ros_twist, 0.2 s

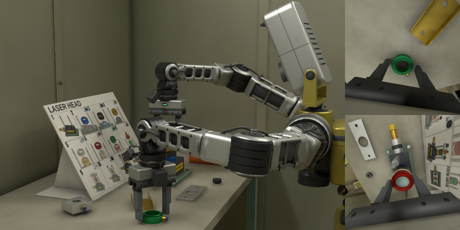R 492 11 140, 0 0 -100, 100 -1 0, 55. L 396 386 22, 1 0 -100, -59 -81 0, 68. Base. Camera -50 1498 441, 33 -93 -14, -94 -33 0

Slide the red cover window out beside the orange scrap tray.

right_twist: {linear: {x: 0.000, y: -0.001, z: 0.033}, angular: {x: 0.00, y: 0.00, z: 0.00}}
right_gripper: {position: 0.045}
left_twist: {linear: {x: -0.001, y: 0.002, z: 0.085}, angular: {x: 0.00, y: 0.00, z: 0.00}}
left_gripper: {position: 0.068}
cmd_vel: {linear: {x: 0.000, y: 0.000}, angular: {z: 0.00}}
